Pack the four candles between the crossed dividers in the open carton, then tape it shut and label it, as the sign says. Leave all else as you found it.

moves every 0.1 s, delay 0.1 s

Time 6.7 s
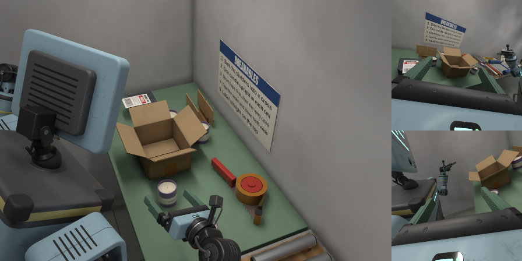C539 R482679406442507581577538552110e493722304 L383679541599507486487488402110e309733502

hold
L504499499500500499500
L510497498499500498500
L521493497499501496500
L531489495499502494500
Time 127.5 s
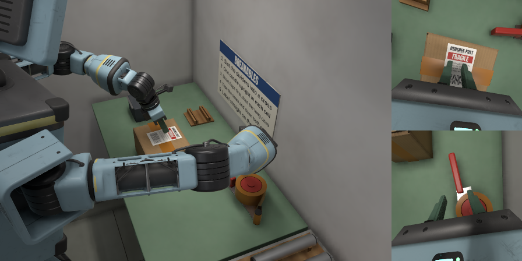C539 R535723474474588540585501553050e508643396 L474714518531594513539500408022e385652537

L480479535500497500500e475485517
L478482541500496500500e472486517
L477482543500496500500
L476482542500497500500
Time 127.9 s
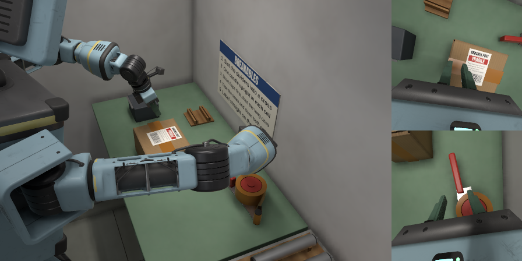C539 R535724474474588540585501553050e508644396 L465705534531594515543500410022e375646543

L476482542500497501500
L477482542499496501500
L479483540500496500500
L480486535500497500500
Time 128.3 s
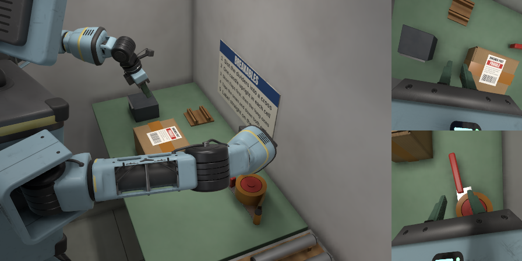C539 R535724474474588540585501553050e508643395 L455697552530594516548500412022e363642549

L485489526500498500500e485493504
L490492518500498500500
L496497509
hold
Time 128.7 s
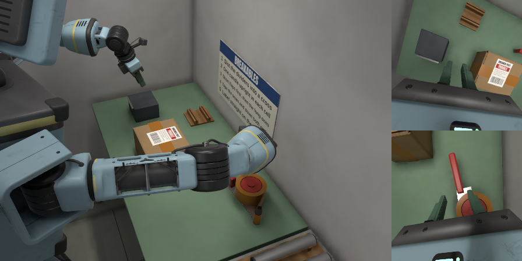C539 R535724474474588540585501553050e508644396 L449693562530594517551500414022e356640550

hold
L500500499
hold
hold
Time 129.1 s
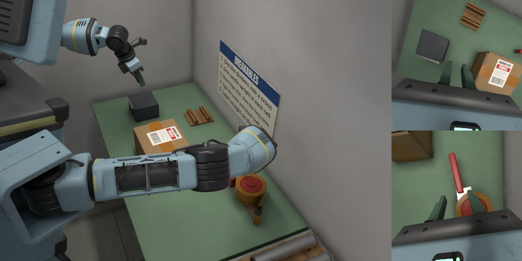C539 R535724474474588540585501553050e508644396 L449693562529594517551500414022e355640551

hold
hold
hold
hold
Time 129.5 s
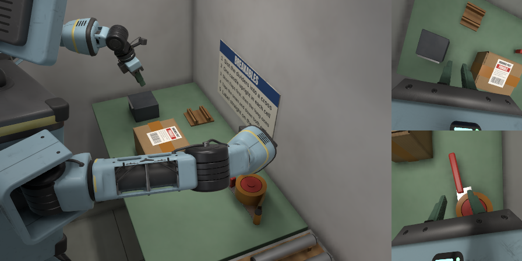C539 R535724474474588540585501553050e508644396 L449693562529594517551500414022e355640551

hold
hold
hold
hold
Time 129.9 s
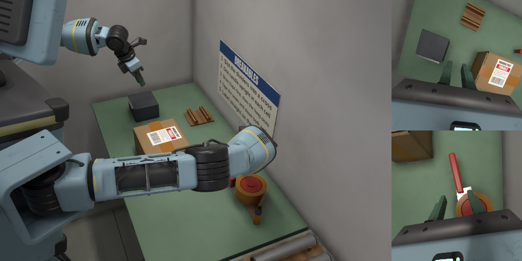C539 R535724474474588540585501553050e508644396 L449693562529594517551500414022e355640551

done
